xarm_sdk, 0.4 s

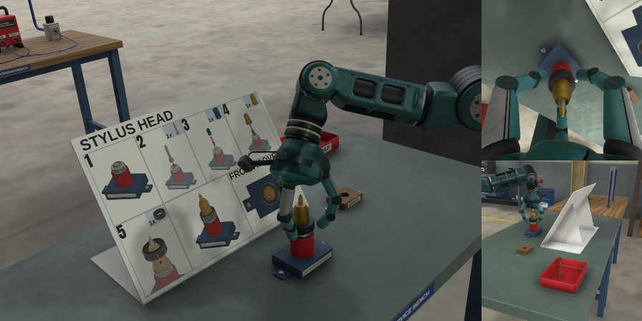R 474 402 945, 0 -1 -100, 23 -97 1, 54, tips 0 -35 152, 31 18 153, -30 17 152. Camera -39 997 1448, 67 -60 -43, -69 -71 -8
arm.set_servo_cartesian([474.0, 401.6, 945.3, 179.6, -0.2, 13.6])
arm.set_gripper_position(308)
arm.move_thumb(0.0, -35.3, 152.4)
arm.move_index(31.0, 17.9, 152.5)
arm.move_middle(-29.5, 17.0, 152.4)

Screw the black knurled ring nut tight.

arm.set_servo_cartesian([473.7, 402.0, 945.5, 180.1, -0.3, 37.2])
arm.set_gripper_position(178)
arm.move_thumb(0.0, -20.5, 149.4)
arm.move_index(17.6, 10.1, 148.5)
arm.move_middle(-13.9, 8.0, 148.4)
